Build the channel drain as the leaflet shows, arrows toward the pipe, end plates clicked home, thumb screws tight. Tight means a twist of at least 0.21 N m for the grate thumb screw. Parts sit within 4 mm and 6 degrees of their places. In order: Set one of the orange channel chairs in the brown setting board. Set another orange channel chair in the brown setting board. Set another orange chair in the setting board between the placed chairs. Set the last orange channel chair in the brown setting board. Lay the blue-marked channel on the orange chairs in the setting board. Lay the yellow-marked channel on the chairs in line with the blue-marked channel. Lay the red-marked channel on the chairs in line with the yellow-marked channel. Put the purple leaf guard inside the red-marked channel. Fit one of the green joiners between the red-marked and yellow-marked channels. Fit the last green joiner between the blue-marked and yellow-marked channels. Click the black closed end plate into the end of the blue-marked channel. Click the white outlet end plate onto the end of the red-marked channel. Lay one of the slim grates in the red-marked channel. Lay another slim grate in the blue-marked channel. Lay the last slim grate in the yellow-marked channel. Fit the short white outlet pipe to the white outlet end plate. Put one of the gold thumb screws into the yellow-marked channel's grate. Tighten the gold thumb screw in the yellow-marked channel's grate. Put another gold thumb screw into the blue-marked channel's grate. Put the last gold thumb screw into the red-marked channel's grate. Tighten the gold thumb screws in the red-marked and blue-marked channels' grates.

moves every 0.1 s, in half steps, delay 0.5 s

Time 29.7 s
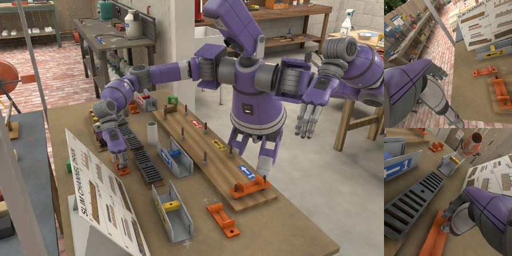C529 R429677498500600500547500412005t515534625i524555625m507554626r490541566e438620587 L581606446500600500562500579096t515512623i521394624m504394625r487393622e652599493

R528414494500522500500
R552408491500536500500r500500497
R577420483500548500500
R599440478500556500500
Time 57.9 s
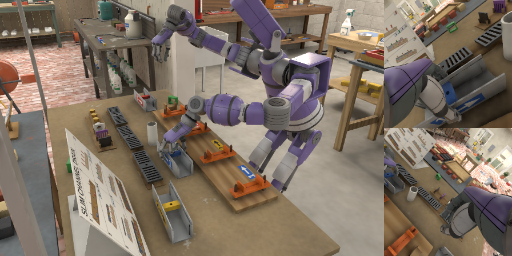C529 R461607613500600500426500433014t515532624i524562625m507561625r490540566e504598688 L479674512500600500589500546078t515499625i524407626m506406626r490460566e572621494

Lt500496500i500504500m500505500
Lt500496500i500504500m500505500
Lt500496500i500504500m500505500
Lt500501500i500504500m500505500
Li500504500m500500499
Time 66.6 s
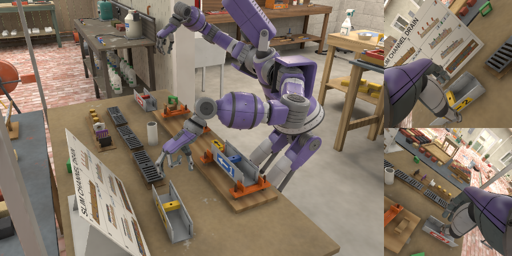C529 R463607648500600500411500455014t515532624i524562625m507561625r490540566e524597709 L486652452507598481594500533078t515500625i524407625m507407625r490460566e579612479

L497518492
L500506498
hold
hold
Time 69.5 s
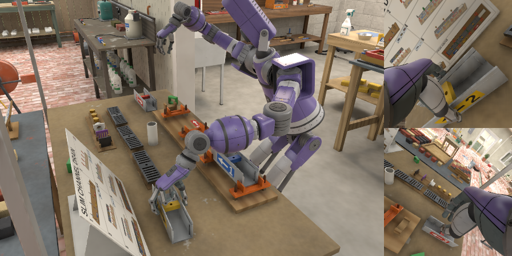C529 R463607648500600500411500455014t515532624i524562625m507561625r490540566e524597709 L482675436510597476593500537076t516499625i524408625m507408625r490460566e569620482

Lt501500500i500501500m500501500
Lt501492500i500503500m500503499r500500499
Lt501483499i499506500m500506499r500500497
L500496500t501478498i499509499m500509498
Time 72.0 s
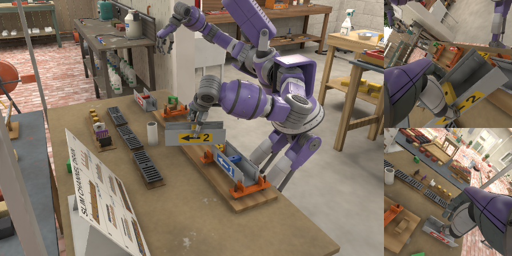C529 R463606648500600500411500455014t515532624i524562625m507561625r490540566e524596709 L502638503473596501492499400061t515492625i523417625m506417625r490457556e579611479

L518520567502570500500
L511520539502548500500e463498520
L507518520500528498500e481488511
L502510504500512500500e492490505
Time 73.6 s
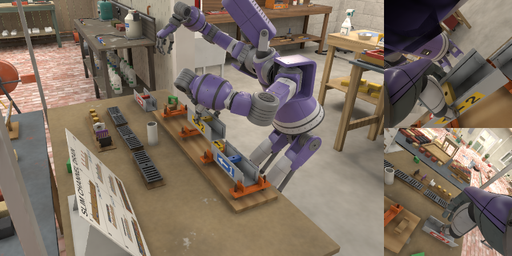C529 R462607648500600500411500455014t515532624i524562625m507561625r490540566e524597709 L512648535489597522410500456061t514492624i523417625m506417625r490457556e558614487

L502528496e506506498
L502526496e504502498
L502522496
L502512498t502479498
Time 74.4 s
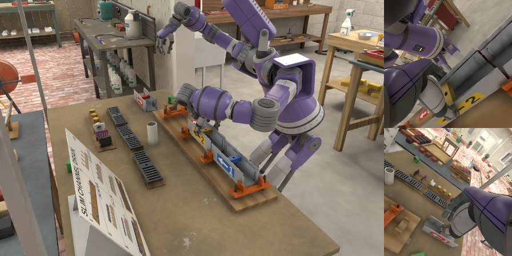C529 R462607648500600500411500455014t515532624i524562625m507561625r490540566e524597709 L512662534489597522410500456061t514492624i523417625m506417625r490457556e560619487

hold
R486520505t500494500i500506500m500506500 Lt500489500i500505500m500505500
R471544510502500502500t500488500i500512500m500512500 L500498500t501500500i500501500m500501500
R451574517506500504500t500484500i500516500m500516500 Lt500501500i500499500m500499500
R435592522510500505500t500482500i500517500m500518500 L500494500t500501500i500498500m500498500
R427604525512500507500t500482500i500517500m500518500 L500476500t500501500i500497500m500498500
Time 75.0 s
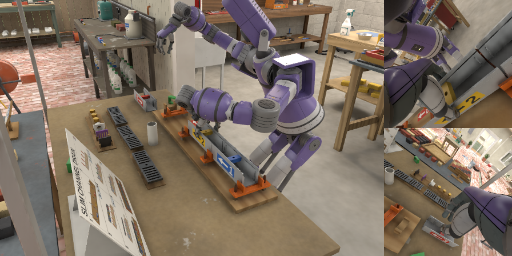C529 R463607648500600500411500455014t515532624i524562625m507561625r490540566e524597709 L512662534489597522410500456061t514493624i523417625m506417625r490457556e560619487

R427606525512500507500t500484500i500515500m500515500 L500452500t500502500i500497500m500497500
R427608523515500509500e483518487 L500422500500492500500t500506500i500492500m500492500r500501504
R429606523517500509500 L500398498498480498500t500504500r500502506
R435604520517500509500 L500382494498468498500r500502508
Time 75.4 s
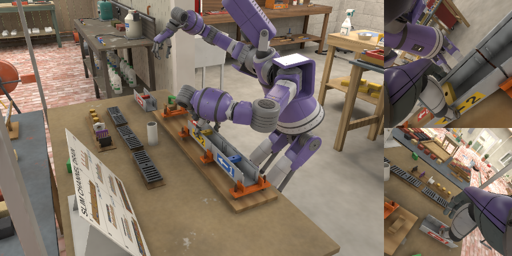C529 R455618651499600504411500455041t515519624i524575625m507575625r490540566e523601710 L512662534489597522410500456064t514495624i524416625m506416625r490457556e560619487

R447596517515498509500 L499380490498460498500e518444493
R467572510510498507500 L501378484496446496500r500500504
R486544505 L501386480496434494500r500500502
R496522500502500504500 L498400476498424494500t501500500
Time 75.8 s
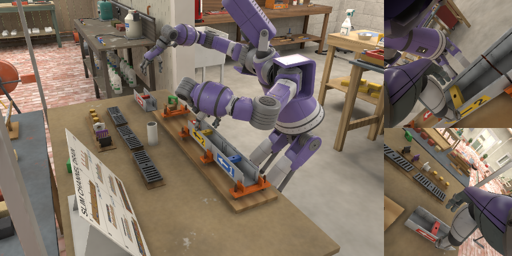C529 R439641656494599514411501455076t515501624i524592625m507592625r490540566e519606707 L512649534487597522412499452074t514499625i524409625m506410625r490458558e560613486

L498414474498420494500e539460489
L498432472497420492500r500500501e545466489
L498442470499418492500
L496454466500418494500
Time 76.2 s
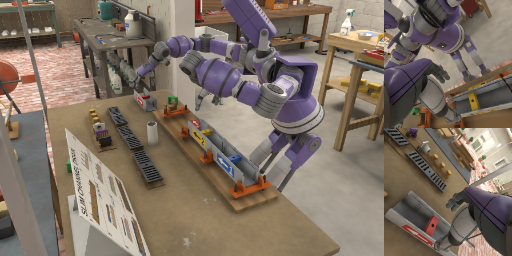C529 R429659660489597523411501454077t515500624i524593625m507593625r490540566e516610704 L512623531483598513434499424078t514500624i524407625m506407625r490459565e564602485

L496462466502418494500
L496472464503418492500
L496480462504418494500e540488493
L496490462504420494500e542492493
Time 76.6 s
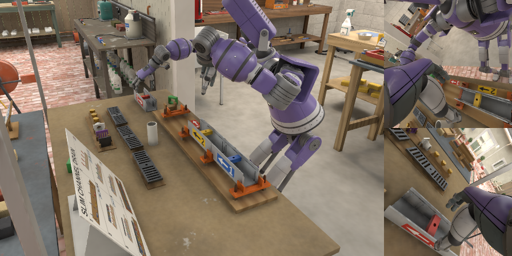C529 R429661660488596523411500454077t515500624i524593625m507593625r490540566e516611704 L512605524484599501488500401078t515500624i524407625m506407625r490460566e573595483

L495494460506420496500e538498494
L495502456506418496500e534502494
L495510454506418496500
L495520450506420498500
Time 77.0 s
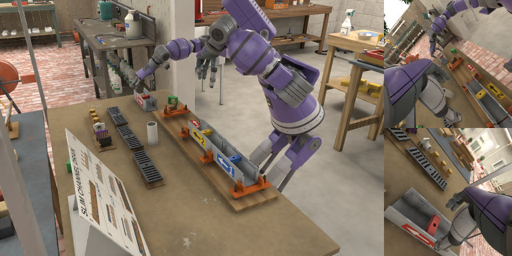C529 R429661660488596523411500454077t515500624i524593625m507593625r490540566e516611704 L511598516491599495548500412078t515500624i524407625m506407625r490460566e582593481

L495530448506422500500
L497538452506438500500
L497540458504454500500
L498526476502476500500
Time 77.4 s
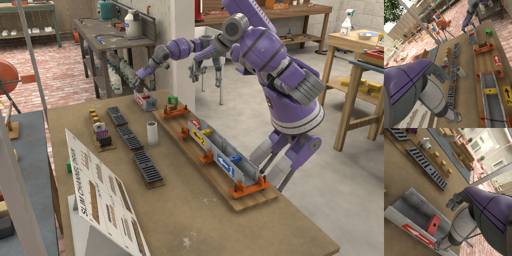C529 R429661660488596523411500454077t515500624i524593625m507593625r490540566e516611704 L510597507498600495589500455078t515500624i524407625m506407625r490460566e589593480

hold
hold
hold
L500500500
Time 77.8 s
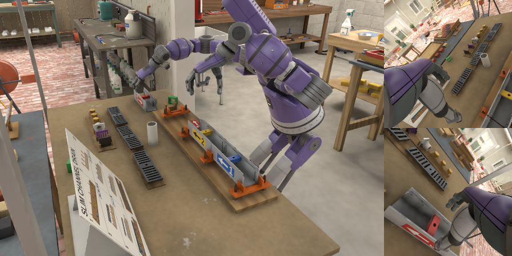C529 R429661660488597523411500454077t515500624i524593625m507593625r490540566e516611704 L510604497500600500600500505078t515500624i524407625m506407625r490460566e594596478

R500504500
R500520500
R500538500500500498500
R498546498
R498544498e494506494
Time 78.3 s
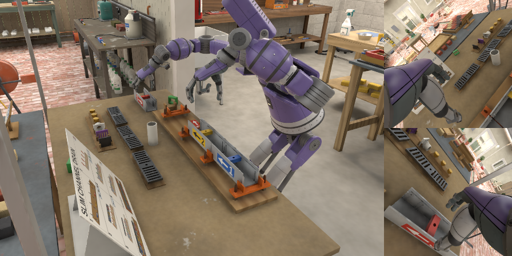C529 R429661660488596523411500454077t515500624i524593625m507593625r490540566e516611704 L510606495500600500599500512078t515500624i524407625m506407625r490460566e594597478

R500536500
R500528502
R500520502
R500512500
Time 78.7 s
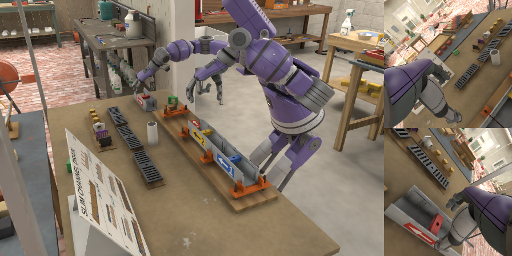C529 R429666660489597523411500454077t515500624i524593625m507593625r490540566e515613704 L510606495500600500599500512078t515500624i524407625m506407625r490460566e594597478

hold
hold
R500500500
hold
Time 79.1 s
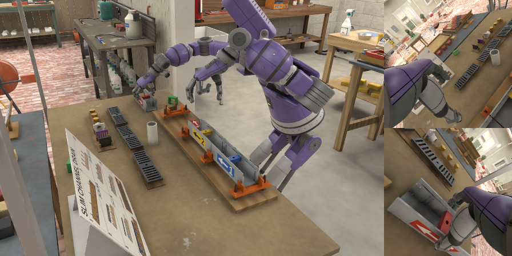C529 R428673660489597523411501454077t515500624i524593625m507593625r490540566e515614703 L510606495500600500599500512078t515500624i524407625m506407625r490460566e594597478

Rt500503500i500497500m500497500
Rt500505500i500495500m500495500
Rt500505500m500495500
Rt500505500i500495500m500495500
Rt500505500i500495500m500495500
Rt500505500i500495500m500495500
Rt500501500i499500500m499500500
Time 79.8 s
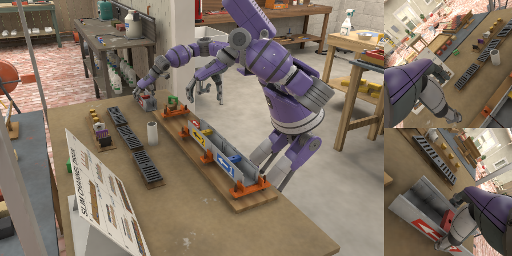C529 R428675660489597523411501454075t515502624i524591625m507591625r490540566e515614703 L510606495500600500599500512078t515500624i524407625m506407625r490460566e594597478

Rt500508500i499497500m500497500
Rt500516499i499493500m500493499r500500497
Rt501522498i500490499m500490498
R500498500i500490499r500500497
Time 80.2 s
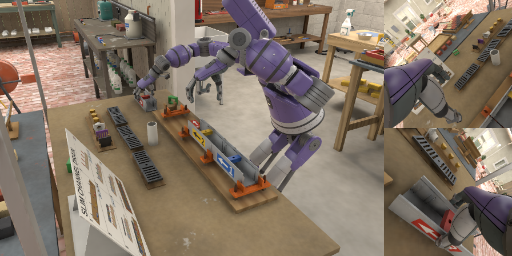C529 R428675660489597523411500454064t515507624i524586625m506586625r490540566e515614703 L510606495500600500599500512078t515500624i524407625m506407625r490460566e594597478

R500482500t501522498i499488499m500489498r500500497
R504464498498494500500
R518452493498474500500r500500497
R533452488500454500500r500501497
R551450481500438500500
R567448476500426500500
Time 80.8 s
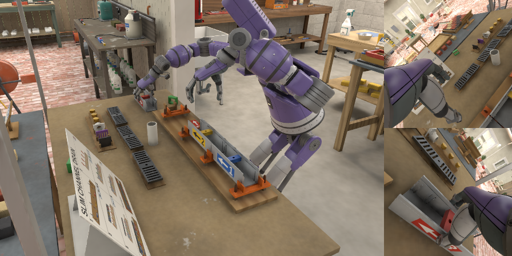C529 R428674660489597523411501454061t515509624i524585625m506585625r490540562e515614703 L510606495500600500599500512078t515500624i524407625m506407625r490460566e594597478

R576448471500422500500r500501498
R582448469500420500500
R588450466500420498500
R592448464500422498500r499501499e513488511
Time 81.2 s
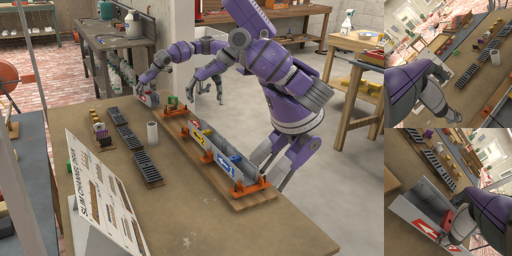C529 R433665658484597520425500434061t515509624i524584625m507584625r490541559e520612708 L510606495500600500599500512078t515500624i524407625m506407625r490460566e594597478

R596446462500426498500e510486507
R594446464500434498500
R580454469500452498500
R562460474500468498500
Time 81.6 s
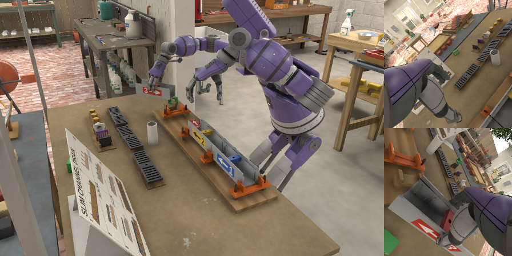C529 R449654651475596508472501404061t515509624i524584625m507584625r490542556e527611713 L510606495500600500599500512078t515500624i524407625m506407625r490460566e594597478

R535478486500484498500
hold
hold
hold
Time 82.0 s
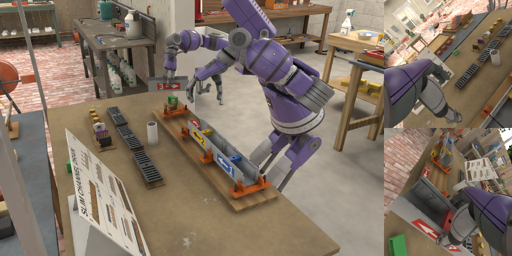C529 R469643643474596495523501403061t515509624i524584625m507584625r489543556e529609714 L510606495500600500599500512078t515500624i524407625m506407625r490460566e594597478

B501500501
B508500509
R500498500 B522501522
B538503537
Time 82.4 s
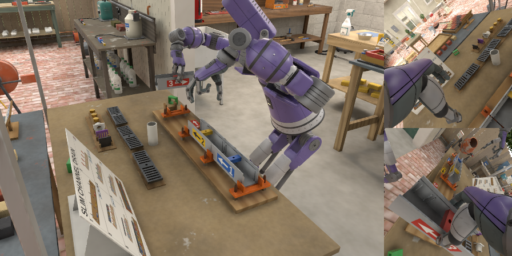C529 R476639641475597492533501406061t515509624i524584625m507584625r489543556e529608714 L510606495500600500599500512078t515500624i524407625m506407625r490460566e594597478

B550504548
B556505554
B554505553
B548504548
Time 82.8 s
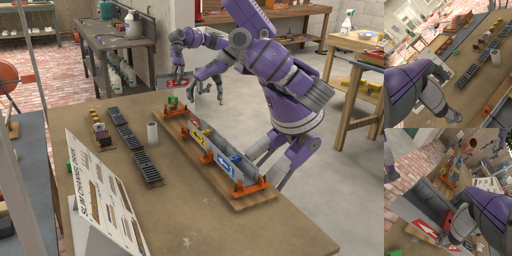C529 R474639638475597491534501406061t515509624i524584625m507584625r489543556e522608711 L511606493500600500599500513078t515500624i524407625m506407625r490460566e595597477

B537503537
B523501523
hold
hold
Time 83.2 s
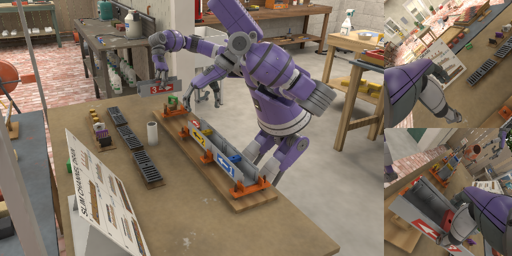C529 R449640610477597488548500412061t515509624i524584625m507584625r489543556e486608688 L507607472500600500596500528078t515500624i524407625m506407625r490460566e594597468

hold
hold
hold
hold
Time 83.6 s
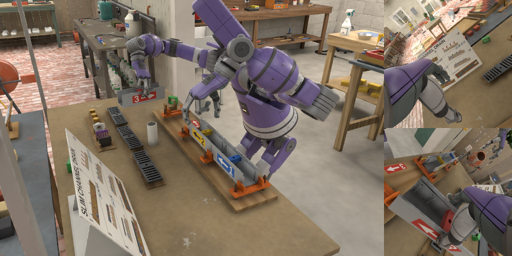C529 R436640590479597486556501417061t515509624i524584625m507584625r489543556e469608675 L506607457501600500593499537078t515500624i524407625m506407625r490460566e594597464

hold
R526498498500490500500
R554500493500476500500
R587500486500452500500
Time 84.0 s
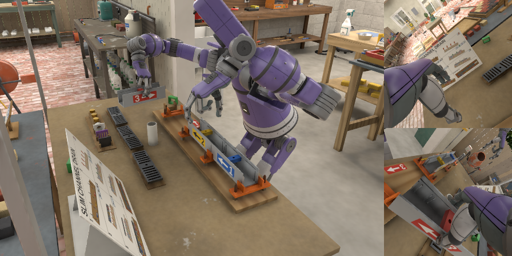C529 R437639591478597486556501417061t515509624i524584625m507584625r489543556e470608676 L508606459500600500593500537078t515500624i524407625m506407625r490460566e594597465

R611496485500430500500
R615496485500416500500t500522498i500489500m499489499
R611496485500410498500
R601498486500410498500e457488447
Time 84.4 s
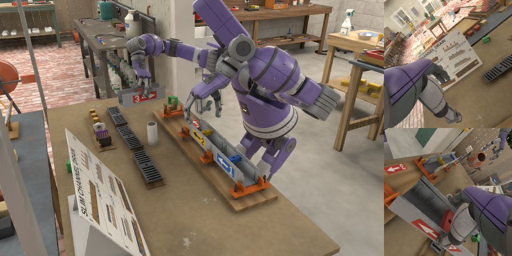C529 R441639591479597485560501420061t515509624i524584625m507584625r489543556e470608676 L507606459500600500593500537078t515500624i524407625m506407625r490460566e594597465

R591502486500410498500e452484435
R579508487502414500500e453488427
R563514490502424500500
R540520493500448498500
